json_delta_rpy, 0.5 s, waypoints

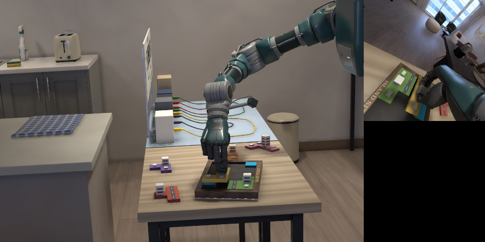R 485 106 77, -1 0 -100, 20 98 0, 18, tips 15 27 125, 24 59 126, 7 60 125, -10 43 56, -22 41 51. Base. Camera 599 1691 604, 0 -97 -24, -100 2 -5

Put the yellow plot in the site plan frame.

{"arm": {"position": {"x": -0.9, "y": 1.4, "z": -10.7}, "rotation": {"roll": 0.0, "pitch": 0.0, "yaw": 0.7}, "grip": 0.03, "thumb": {"thumb_x": 1.5, "thumb_y": 12.1, "thumb_z": -2.7}, "index": {"index_x": -1.2, "index_y": -6.1, "index_z": -2.0}, "middle": {"middle_x": -0.4, "middle_y": -5.8, "middle_z": -2.4}, "ring": {"ring_x": -0.1, "ring_y": 0.2, "ring_z": -0.3}, "little": {"little_x": 0.7, "little_y": -0.9, "little_z": 0.9}}}
